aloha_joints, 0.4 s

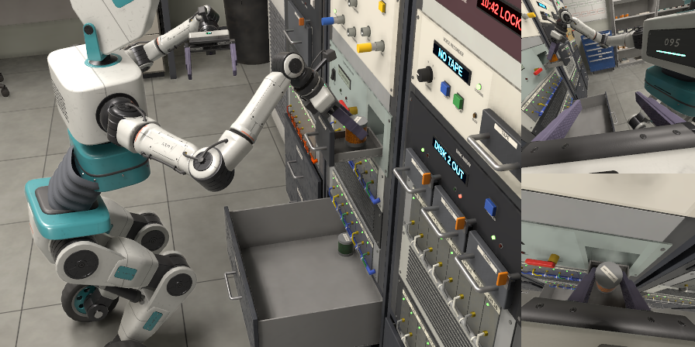R joints 77 71 -41 93 -116 90 27, 566 -516 661, 66 -18 -73, -26 -96 0, 54. L joints 62 38 -38 93 -51 89 -56, 410 61 632, -33 -86 -38, -93 37 -2, 128. Torso joints 151. Camera -289 -1766 1471, 36 77 -53, 90 -44 -4
[1.081, 0.672, -0.663, 1.616, -0.894, 1.559, -0.972, 1.00, 1.339, 1.242, -0.710, 1.630, -2.017, 1.564, 0.473, 0.42, 0.151]

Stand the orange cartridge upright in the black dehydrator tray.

[1.081, 0.671, -0.663, 1.616, -0.894, 1.559, -0.972, 1.00, 1.304, 1.251, -0.717, 1.628, -2.019, 1.521, 0.477, 0.34, 0.151]
